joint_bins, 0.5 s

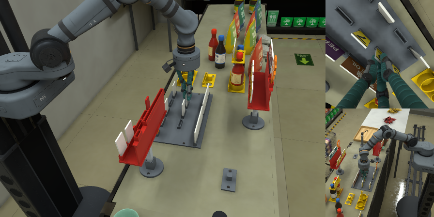R joints -9 -29 54 83 -13 50 -66, 562 289 57, 0 0 -100, -100 0 0, 8. Torso joints 859. Base. Camera 763 -552 649, -28 75 -60, 95 29 -9

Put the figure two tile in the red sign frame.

135 120 95 154 126 137 127 1 128 128 128 128
